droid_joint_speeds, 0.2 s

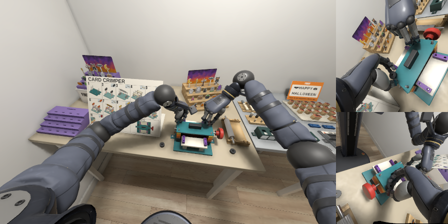R joints 71 22 -52 70 100 -105 -75, 545 -91 121, 0 0 -100, -56 83 0, 17, tips 14 31 124, 24 64 125, 6 63 124, -10 43 56, -22 42 51. L joints 59 27 -51 113 44 -94 41, 527 56 114, -1 0 -100, -92 38 1, 26, tips 14 -26 124, 24 -68 125, 6 -66 124, -10 -40 61, -21 -40 55. Torso joints 653. Base. Camera 131 20 521, 72 18 -67, 25 -97 0

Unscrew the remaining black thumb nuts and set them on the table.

[0.00, 0.01, 0.01, 0.00, 0.00, 0.00, -0.01, 0.97, 0.000, -0.007, 0.001, 0.000, 0.000, 0.000, 0.000, 0.000, 0.000, 0.000, 0.000, 0.000, 0.000, 0.000, 0.000, 0.06, 0.21, 0.16, -0.50, 1.44, 0.74, -2.38, 0.70, -0.001, 0.006, -0.002, 0.000, 0.000, 0.000, 0.000, 0.000, 0.000, 0.000, 0.000, 0.005, 0.000, 0.000, 0.000, 0.000, 0.000, 0.000, 0.00]
